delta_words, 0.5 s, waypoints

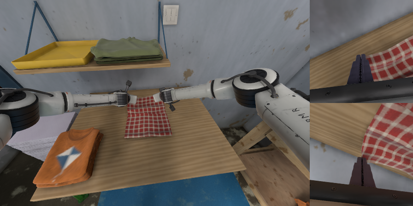R 43 469 597, -8 60 80, -94 22 -26, 2. L -181 470 572, -8 60 80, 97 21 -6, 2. Base. Head -6 43. Camera 1378, 0 68 73, 100 0 0

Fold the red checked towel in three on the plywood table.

R right 4 up 16 near 26 tipaway 4 ccw 10 tipright 14 close 2 L right 3 up 17 near 26 cw 10 tipleft 14 open 4 B500500500
